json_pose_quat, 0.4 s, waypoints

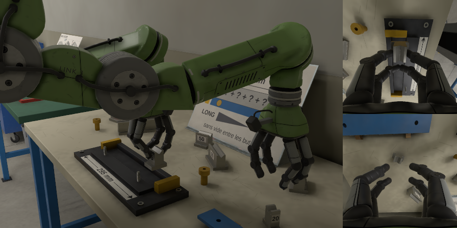R 485 -310 115, 0 0 -100, 0 100 0, 42, tips 18 -29 146, 18 28 147, -18 28 147, -18 -28 147. L 354 -31 107, 1 1 -100, -100 0 -1, 20, tips 18 17 146, 18 -18 146, -18 -4 141, -18 6 141. Base. Camera -49 -719 441, 53 79 -29, 83 -56 -1
{"right": {"position": [0.485, -0.310, 0.115], "rotation": [0.001, 0.000, -1.000, 0.000], "gripper": 0.042, "thumb": [0.018, -0.029, 0.146], "index": [0.018, 0.028, 0.147], "middle": [-0.018, 0.028, 0.147], "ring": [-0.018, -0.028, 0.147]}, "left": {"position": [0.354, -0.031, 0.107], "rotation": [0.005, -0.708, 0.707, 0.000], "gripper": 0.020, "thumb": [0.018, 0.017, 0.146], "index": [0.018, -0.018, 0.146], "middle": [-0.018, -0.004, 0.141], "ring": [-0.018, 0.006, 0.141]}, "base": [0.000, 0.000, 0.000]}

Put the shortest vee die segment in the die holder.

{"right": {"index": [0.018, 0.029, 0.147], "middle": [-0.018, 0.029, 0.147], "ring": [-0.018, -0.029, 0.147]}, "left": {"position": [0.358, -0.031, 0.085], "rotation": [-0.001, -0.710, 0.704, -0.001], "gripper": 0.005, "thumb": [0.018, -0.005, 0.135], "index": [0.018, 0.015, 0.129], "middle": [-0.018, 0.014, 0.131], "ring": [-0.018, -0.012, 0.131]}}
